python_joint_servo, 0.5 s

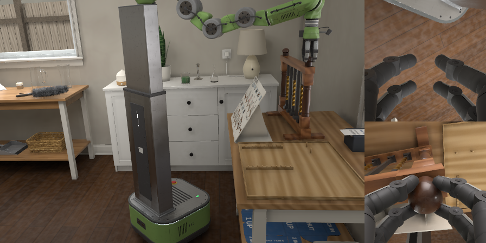R joints 62 51 43 12 130 134 -151, 364 -727 1165, -1 0 -100, -77 -64 0, 14, tips 20 -14 145, 18 16 145, -18 17 145, -18 -17 146. L joints 49 -10 -9 61 144 68 144, 75 287 606, -36 -2 -93, -88 -33 34, 20, tips 18 18 146, 18 -18 146, -18 -18 146, -18 18 146. Torso joints 843. Base. Camera -1099 -1551 1402, 60 74 -31, 77 -64 -5
right.servo_j([1.077, 0.887, 0.753, 0.204, 2.268, 2.342, -2.641])
right.gripper.move(0.014)
right.move_thumb(0.020, -0.014, 0.145)
right.move_index(0.018, 0.016, 0.145)
right.move_middle(-0.018, 0.017, 0.145)
right.move_ring(-0.018, -0.017, 0.146)
left.servo_j([0.851, -0.175, -0.157, 1.059, 2.511, 1.184, 2.505])
left.gripper.move(0.020)
left.move_thumb(0.018, 0.018, 0.146)
left.move_index(0.018, -0.018, 0.146)
left.move_middle(-0.018, -0.018, 0.146)
left.move_ring(-0.018, 0.018, 0.146)
torso.move(0.843)
base.move(0.000, 0.000, 0.000)

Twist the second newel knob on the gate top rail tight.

right.servo_j([1.074, 0.881, 0.617, 0.433, 2.147, 2.505, -1.680])
right.gripper.move(0.000)
right.move_thumb(0.018, 0.010, 0.132)
right.move_index(0.018, -0.018, 0.124)
right.move_middle(-0.018, -0.020, 0.123)
right.move_ring(-0.018, 0.021, 0.123)
left.servo_j([0.852, -0.172, -0.157, 1.055, 2.511, 1.183, 2.505])
left.move_middle(-0.018, -0.019, 0.147)
left.move_ring(-0.018, 0.019, 0.147)
